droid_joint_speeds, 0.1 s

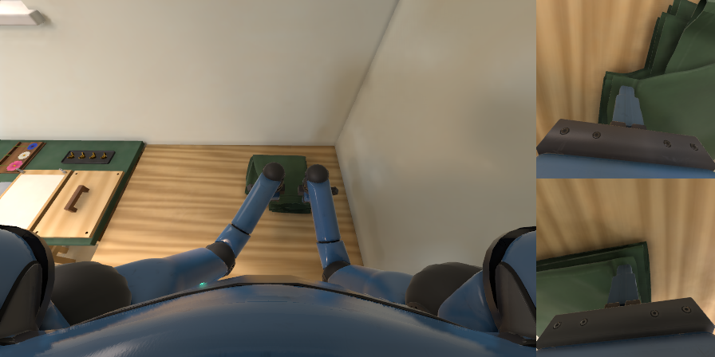R joints -8 5 105 -1 -105 -81, 473 -166 886, 8 0 -100, -100 3 -8, 0. L joints -31 16 91 -2 -103 -61, 479 -20 887, 7 0 -100, 100 -3 7, 0. Torso joints 729. Base. Head 0 57. Camera 99 0 1642, 54 0 -84, 0 -100 0

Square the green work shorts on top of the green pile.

[-0.01, 0.00, 0.02, 0.00, -0.02, 0.01, 1.00, 0.00, 0.00, 0.03, 0.00, -0.02, 0.00, 1.00, -0.002, 0.000, 0.000, 0.00, 0.00, 0.00]
